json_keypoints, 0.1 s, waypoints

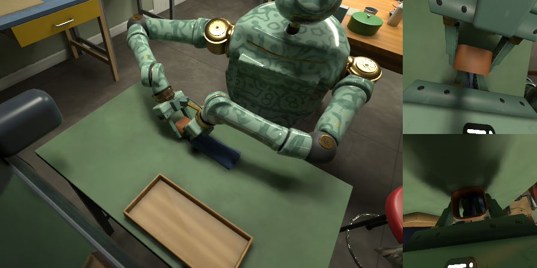R 419 -223 868, 13 63 -77, -98 20 0, 65. L 422 -208 862, -10 -50 -86, -98 19 0, 16. Base. Camera 920 29 1505, -61 -23 -76, -42 90 7
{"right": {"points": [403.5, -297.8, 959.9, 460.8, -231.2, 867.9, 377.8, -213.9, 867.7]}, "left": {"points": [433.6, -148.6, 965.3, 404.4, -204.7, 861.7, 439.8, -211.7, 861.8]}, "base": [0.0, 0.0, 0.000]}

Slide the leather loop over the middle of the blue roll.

{"right": {"points": [403.9, -295.5, 961.5, 451.3, -227.8, 868.6, 387.8, -214.6, 868.5]}, "left": {"points": [434.3, -146.4, 969.6, 405.2, -202.2, 865.8, 440.6, -209.1, 865.9]}, "base": [0.1, -0.5, 0.000]}
